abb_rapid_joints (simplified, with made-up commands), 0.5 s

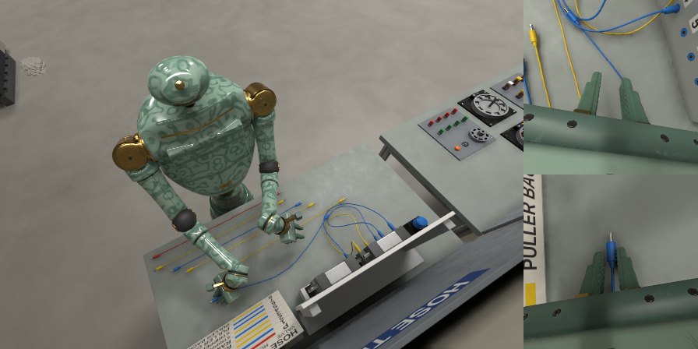R joints 34 -4 -24 52 11 -115 144, 502 -234 17, 7 -61 -79, -99 -12 0, 18. L joints 20 -4 -27 93 18 -140 134, 454 191 115, 25 56 -79, 91 -41 0, 26. Torso joints 470. Base. Camera 673 -35 1132, -47 18 -86, 46 88 -6
T_ROB_R: MoveAbsJ [34.4,-4.2,-24.4,52.2,11.0,-115.3,144.2], v10, fine, tool0;
T_ROB_R: g_MoveTo 17.6;
T_ROB_L: MoveAbsJ [20.2,-4.2,-27.0,93.2,18.4,-140.3,134.0], v10, fine, tool0;
T_ROB_L: g_MoveTo 26.4;
Set_torso [470.0];
Set_base [0.0,0.0,0.0];

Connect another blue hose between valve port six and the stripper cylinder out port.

T_ROB_R: MoveAbsJ [34.2,-3.9,-24.3,52.7,11.2,-114.9,143.9], v10, fine, tool0;
T_ROB_R: g_MoveTo 0.0;
Set_base [0.0,-0.1,0.0];
